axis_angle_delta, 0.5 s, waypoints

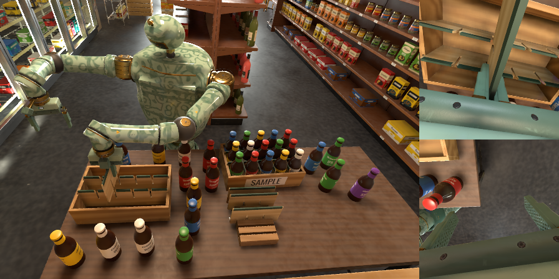R 444 -384 269, 0 1 -100, 50 -87 -1, 110. L 531 -80 177, 0 0 -100, -33 94 0, 4. Base. Camera 1008 396 898, -73 -15 -66, -26 96 6

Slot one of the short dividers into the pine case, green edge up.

right position: 0.0 0.0 0.0
left position: 0.0 0.1 -5.8; rotation: 0.05 0.71 0.71 0.1; gripper: 0.0
